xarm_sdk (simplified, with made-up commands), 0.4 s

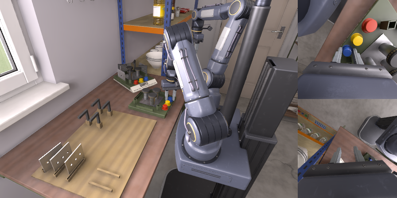R 191 -484 1114, 0 0 -100, -58 82 0, 40. L 267 -196 901, 0 0 -100, 89 46 0, 33. Base. Camera 112 713 1482, 26 -80 -54, -95 -31 2
right.set_servo_cartesian([190.7, -484.3, 1113.5, 179.9, 0.1, -144.7])
right.set_gripper_position(309)
left.set_servo_cartesian([267.0, -195.7, 900.5, 179.9, 0.1, 117.5])
left.set_gripper_position(256)
base.move(0.0, 0.0, 0.0)

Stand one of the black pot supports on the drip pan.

right.set_servo_cartesian([190.9, -484.4, 1113.3, 179.8, 0.1, -144.8])
left.set_servo_cartesian([267.7, -194.7, 936.3, 179.9, 0.0, 123.3])
left.set_gripper_position(257)
base.move(0.0, 0.1, 0.0)
